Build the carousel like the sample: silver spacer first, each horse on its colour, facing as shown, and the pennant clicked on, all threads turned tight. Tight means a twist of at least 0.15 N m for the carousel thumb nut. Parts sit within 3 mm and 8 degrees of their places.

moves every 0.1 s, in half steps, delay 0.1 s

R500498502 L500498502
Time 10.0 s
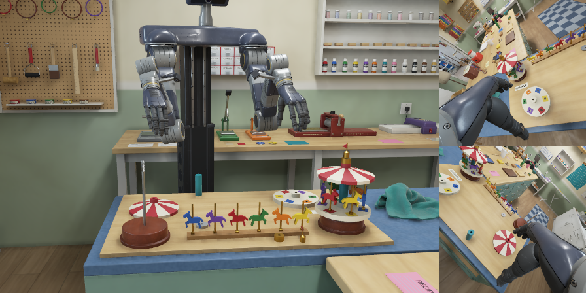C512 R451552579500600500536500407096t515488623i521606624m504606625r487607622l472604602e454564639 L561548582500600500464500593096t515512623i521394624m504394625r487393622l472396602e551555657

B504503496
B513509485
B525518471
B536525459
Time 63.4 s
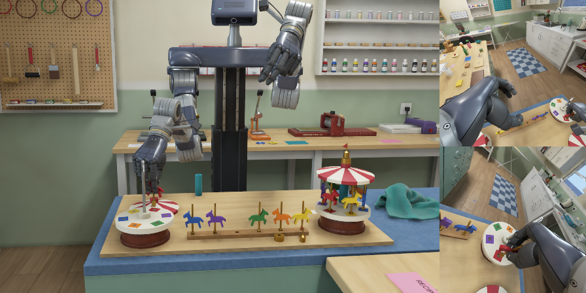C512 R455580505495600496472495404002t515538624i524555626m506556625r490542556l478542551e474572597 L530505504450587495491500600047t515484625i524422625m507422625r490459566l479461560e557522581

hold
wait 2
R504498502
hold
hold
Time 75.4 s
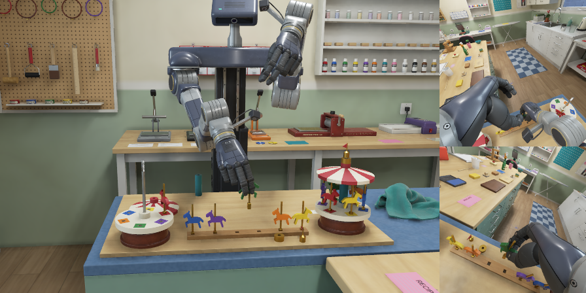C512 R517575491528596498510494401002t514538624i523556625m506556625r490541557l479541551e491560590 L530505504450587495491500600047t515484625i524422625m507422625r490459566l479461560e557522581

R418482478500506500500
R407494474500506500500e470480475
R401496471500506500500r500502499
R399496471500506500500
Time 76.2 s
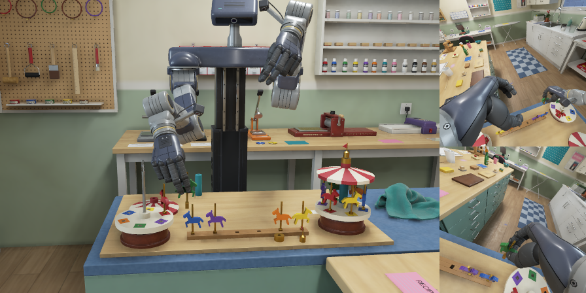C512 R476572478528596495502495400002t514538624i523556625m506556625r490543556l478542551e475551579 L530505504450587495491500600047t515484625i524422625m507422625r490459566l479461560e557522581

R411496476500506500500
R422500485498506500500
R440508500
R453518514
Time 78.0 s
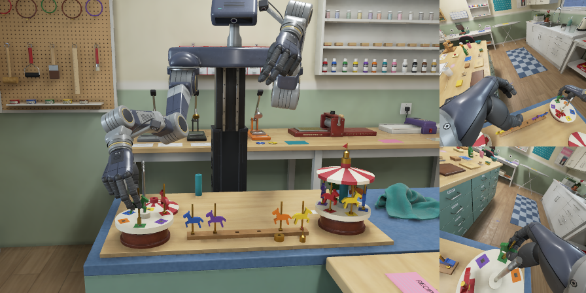C512 R449581478529595492494493400002t514538624i523556625m506556625r490543556l478542551e461551579 L530505504450587495491500600047t515484625i524422625m507422625r490459566l479461560e557522581

R502504504
R502506504
R502506504
R500504504
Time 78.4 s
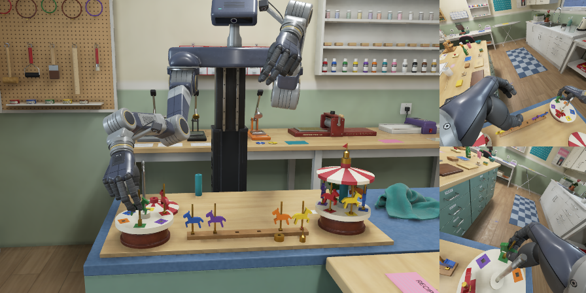C512 R449583478529595491493492401002t514538624i523556625m506556625r490543556l478542551e462553580 L530505504450587495491500600047t515484625i524422625m507422625r490459566l479461560e557522581

R502506502
R502506502
R500502504
hold
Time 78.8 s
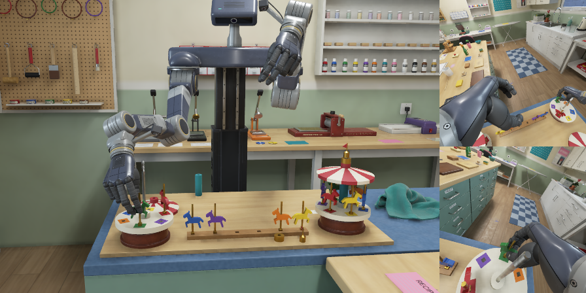C512 R449585478529595491493493401002t514538624i523556625m506556625r490543556l478542551e462553580 L530505504450587495491500600047t515484625i524422625m507422625r490459566l479461560e557522581

hold
hold
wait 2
R504496504
hold
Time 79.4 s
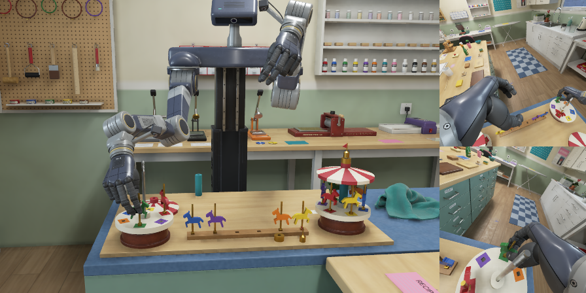C512 R449585478529595491493492401002t514538624i523556625m506556625r490543556l478542551e462553580 L530505504450587495491500600047t515484625i524422625m507422625r490459566l479461560e557522581

hold
hold
R498496504500504500500
R496496504500510500500
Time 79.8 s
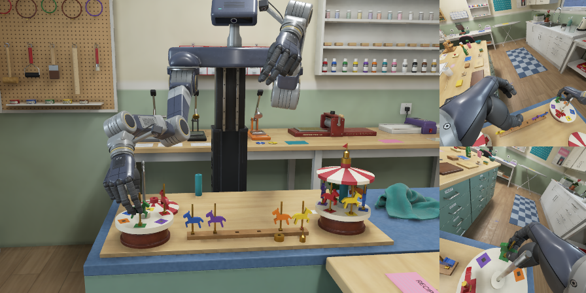C512 R449585478529595491492492401002t514538624i523556625m506556625r490543556l478542551e462553580 L530505504450587495491500600047t515484625i524422625m507422625r490459566l479461560e557522581

R495498507500516500500
R493498507500520500500
R491498507500524500500
R491498509500530500500
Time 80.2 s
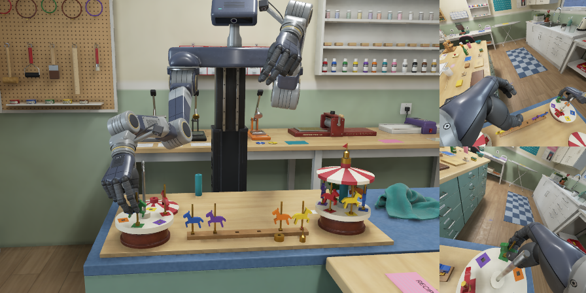C512 R448584479527595487479493402002t514538624i523556625m506556625r490543556l478542551e464556582 L530505504450587495491500600047t515484625i524422625m507422625r490459566l479461560e557522581

R489496511500532500500
R489496511500534502500
R489498511500534502500
R489498513500534500500
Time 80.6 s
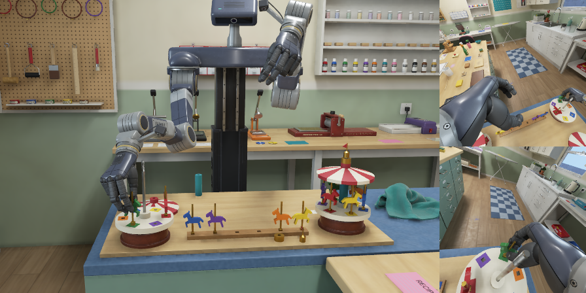C512 R445584480523595481456492411002t514538624i523556625m506556625r490543556l478542551e467560585 L530505504450587495491500600047t515484625i524422625m507422625r490459566l479461560e557522581

R489498513500536500500e523506506
R491498515500536500500
R491498515500534500500
R491498515500534500500
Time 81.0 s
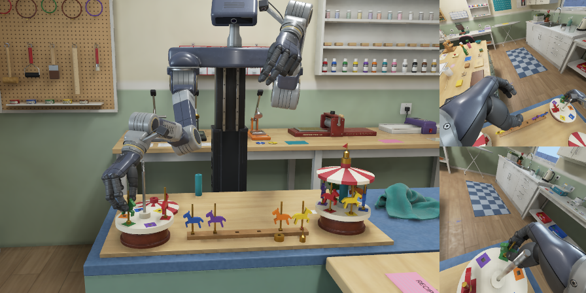C512 R442584482517595475434492426002t514538624i523556625m506556625r490543556l478542551e472562587 L530505504450587495491500600047t515484625i524422625m507422625r490459566l479461560e557522581

R494498517500534500500
R494498519500534500500
R494498519500536500500
R496498516500536500500
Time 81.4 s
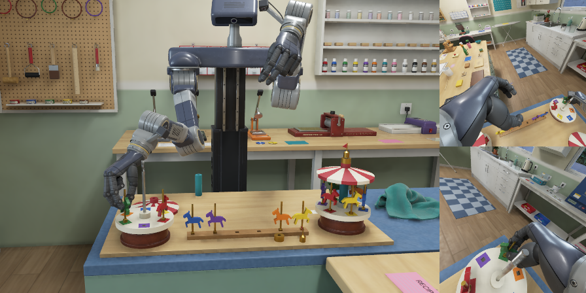C512 R440584485510595471417492445002t514538624i523556625m506556625r490543556l478542551e475563588 L530505504450587495491500600047t515484625i524422625m507422625r490459566l479461560e557522581

R497498516500534502500
R500498518502534502500t501519493
R500498518502534500500
R500496518500534500500
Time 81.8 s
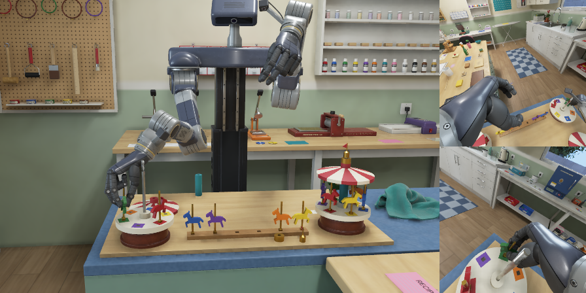C512 R439584489502595470405492469002t514538624i523556625m506556625r490543556l478542551e477562587 L530505504450587495491500600047t515484625i524422625m507422625r490459566l479461560e557522581

R500498518500534500500
R502498518500532500500
R503498516500528500500
R503498514500524500500
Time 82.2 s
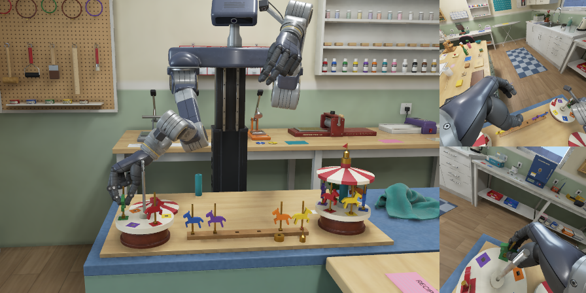C512 R438584492494595470400492494002t514538624i523556625m506556625r490543556l478542551e479559585 L530505504450587495491500600047t515484625i524422625m507422625r490459566l479461560e557522581

R501498512500518500500
R501500510500514500500
hold
R502498504
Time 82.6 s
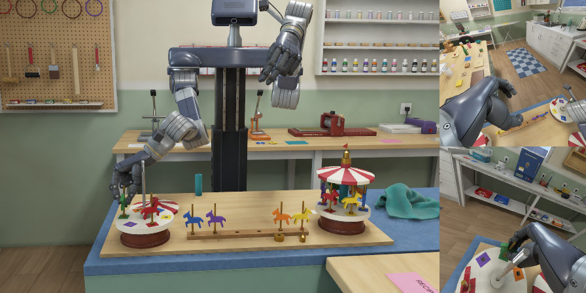C512 R438585494490595471401492507002t514538624i523556625m506556625r490543556l478542551e479557584 L530505504450587495491500600047t515484625i524422625m507422625r490459566l479461560e557522581

hold
hold
Rt502514495i499493498m500493497
Rt500505498i500498499m500498499
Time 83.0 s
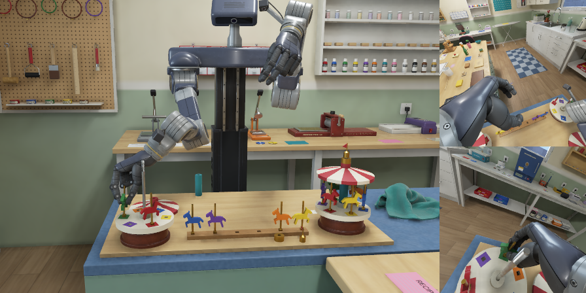C512 R438585494490595471401492507003t514538624i523556625m506556625r490543556l478542551e479557584 L530505504450587495491500600047t515484625i524422625m507422625r490459566l479461560e557522581

Rt500499500i500501500m500501500
Rt500498500i500502500m500502500
Rt500497500i500503500m500503500
Rt500496500i500504500m500504500
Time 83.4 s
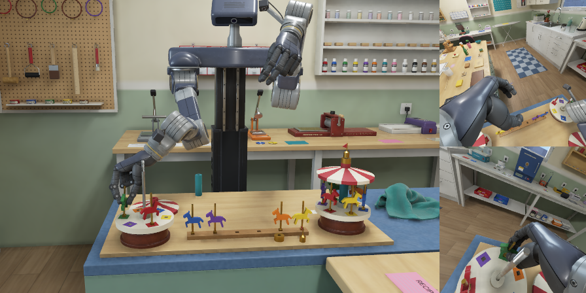C512 R438585494490595471401492507007t514536625i524558625m506558625r490543556l478542551e479557584 L530505504450587495491500600047t515484625i524422625m507422625r490459566l479461560e557522581

Rt501492500i500507500m500507500r500498504l500499504
Rt501494500i500506500m500505500l500499503
Rm500503500r500498507l501498505
Rl500500503
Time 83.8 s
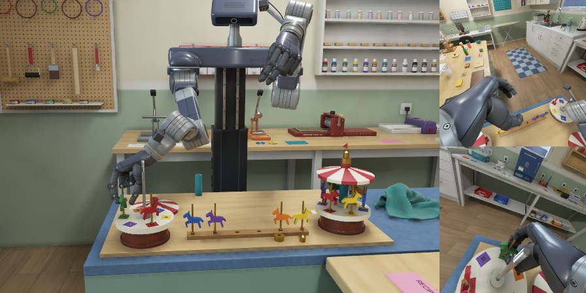C512 R438585494490595471401492507021t515529625i524565625m506565625r490541559l478540554e479557584 L530505504450587495491500600047t515484625i524422625m507422625r490459566l479461560e557522581

Rr500500504l500500503
Rr500500502l500500502
R500496504r500500502
R500486504r500500502l501500501
